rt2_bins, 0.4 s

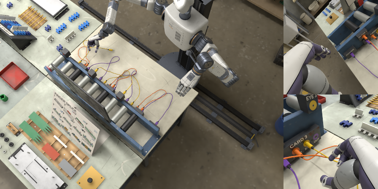R 643 -358 103, 51 31 -80, 53 -85 0, 22, tips 15 21 124, 15 73 125, 6 44 74, -10 40 66, -22 39 60. L 450 399 417, 0 0 -100, -100 0 0, 96, tips 15 12 123, 21 -106 124, 4 -106 125, -13 -107 122, -28 -104 102. Base. Camera 1033 758 1880, -22 -31 -93, -76 65 -3

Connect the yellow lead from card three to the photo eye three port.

0 99 132 121 129 128 186 198 128 128 128 128 128 128 128 128 128 128 128 128 128 128 128 128 128 128 128 128 128 0 128 128 128 128 128 128 128 128 128 128 128 128 128 128 128 128 128 128
